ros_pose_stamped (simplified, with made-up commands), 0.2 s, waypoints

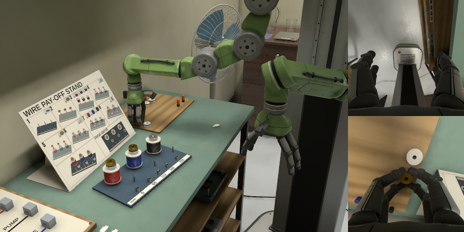R 279 -647 25, 0 0 -100, 87 50 0, 4, tips 19 -8 148, 18 12 147, -18 8 148, -18 -9 147. L 388 35 171, 0 0 -100, 0 -100 0, 126, tips 18 74 147, 18 -74 147, -18 -74 147, -18 74 147. Base. Camera 1205 430 748, -65 -61 -45, -67 74 -3
right_pose: {position: {x: 0.2795, y: -0.6469, z: 0.0251}, orientation: {x: -0.500, y: -0.866, z: -0.001, w: 0.002}}
right_gripper: {position: 0.0039}
right_thumb: {thumb_x: 0.0187, thumb_y: -0.0078, thumb_z: 0.1477}
right_index: {index_x: 0.0184, index_y: 0.0121, index_z: 0.1468}
right_middle: {middle_x: -0.0184, middle_y: 0.0083, middle_z: 0.1478}
right_ring: {ring_x: -0.0184, ring_y: -0.0095, ring_z: 0.1465}
left_pose: {position: {x: 0.3876, y: 0.0348, z: 0.1710}, orientation: {x: -1.000, y: 0.000, z: 0.001, w: 0.000}}
left_gripper: {position: 0.1261}
left_thumb: {thumb_x: 0.0184, thumb_y: 0.0740, thumb_z: 0.1466}
left_index: {index_x: 0.0184, index_y: -0.0741, index_z: 0.1465}
left_middle: {middle_x: -0.0184, middle_y: -0.0741, middle_z: 0.1465}
left_ring: {ring_x: -0.0184, ring_y: 0.0741, ring_z: 0.1465}
base: {forward: 0.0000, left: 0.0000, turn_left: 0.000}

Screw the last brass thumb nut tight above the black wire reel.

right_pose: {position: {x: 0.2800, y: -0.6478, z: 0.0243}, orientation: {x: -0.500, y: -0.866, z: -0.001, w: -0.002}}
right_gripper: {position: 0.0000}
right_thumb: {thumb_x: 0.0187, thumb_y: 0.0012, thumb_z: 0.1427}
right_index: {index_x: 0.0184, index_y: -0.0029, index_z: 0.1408}
right_middle: {middle_x: -0.0184, middle_y: -0.0057, middle_z: 0.1408}
right_ring: {ring_x: -0.0184, ring_y: 0.0045, ring_z: 0.1405}
left_pose: {position: {x: 0.3881, y: 0.0344, z: 0.1709}, orientation: {x: -1.000, y: 0.000, z: 0.000, w: 0.000}}
base: {forward: -0.0003, left: -0.0001, turn_left: 0.000}
